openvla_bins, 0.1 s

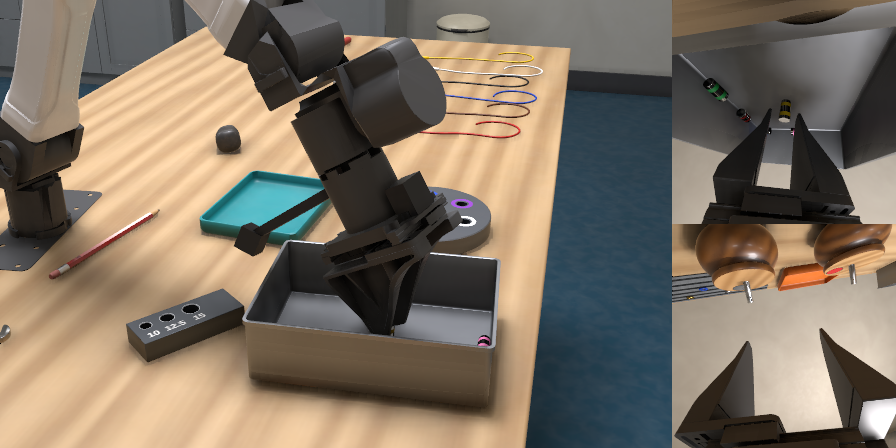R -230 184 321, 90 36 23, -4 -47 88, 75. L 45 85 723, 45 88 14, 55 -40 74, 28. Camera 433, -1 -89 -45

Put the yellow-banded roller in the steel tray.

128 128 128 128 128 128 255 128 128 128 128 128 128 101
